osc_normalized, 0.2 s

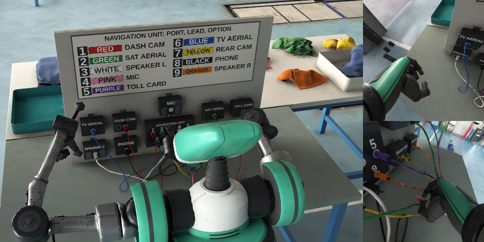R 542 -69 50, 36 -2 -93, -3 -100 0, 2, tips 18 34 107, 19 56 109, 6 45 62, -11 43 55, -22 42 50. L 459 389 249, 10 -40 -91, -62 -74 26, 10, tips 17 -29 106, 18 -65 108, 6 -44 74, -10 -40 66, -21 -39 59. Base. Camera -833 367 1272, 79 -23 -57, -25 -97 3

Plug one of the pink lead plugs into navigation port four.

[0.000, 0.000, 0.000, 0.000, 0.000, 0.000, 1.00, 0.000, 0.000, 0.000, 0.000, 0.000, 0.000, 0.000, 0.000, 0.000, 0.000, 0.000, 0.000, 0.000, 0.000, 0.000, 0.000, 0.000, 0.000, 0.000, 0.000, 0.000, 0.78, 0.000, 0.000, 0.000, 0.000, 0.000, 0.000, 0.000, 0.000, 0.000, 0.000, 0.000, 0.000, 0.000, 0.000, 0.000, 0.000, 0.000, 0.000]
